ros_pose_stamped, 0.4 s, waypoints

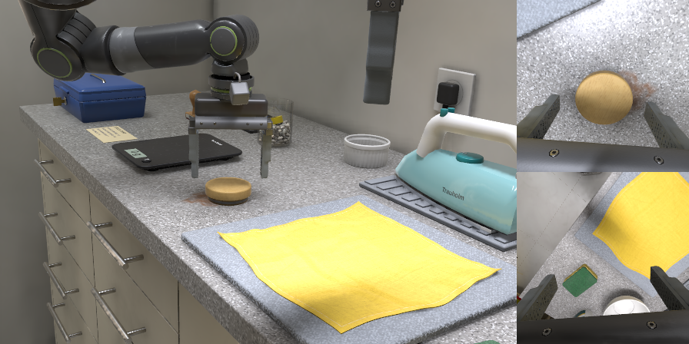R 598 62 266, 0 0 -100, 0 100 0, 110. L 368 392 51, -1 2 -100, -95 -31 0, 100. Camera 610 -489 352, -20 93 -32, 97 23 3
right_pose: {position: {x: 0.5984, y: 0.0623, z: 0.2662}, orientation: {x: 0.000, y: -1.000, z: 0.001, w: 0.001}}
right_gripper: {position: 0.1100}
left_pose: {position: {x: 0.3682, y: 0.3923, z: 0.0510}, orientation: {x: -0.809, y: 0.588, z: 0.009, w: 0.005}}
left_gripper: {position: 0.1001}

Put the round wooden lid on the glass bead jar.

right_pose: {position: {x: 0.5983, y: 0.0624, z: 0.2662}, orientation: {x: 0.000, y: -1.000, z: 0.000, w: 0.001}}
left_pose: {position: {x: 0.3671, y: 0.3942, z: 0.0238}, orientation: {x: -0.810, y: 0.586, z: 0.007, w: 0.007}}
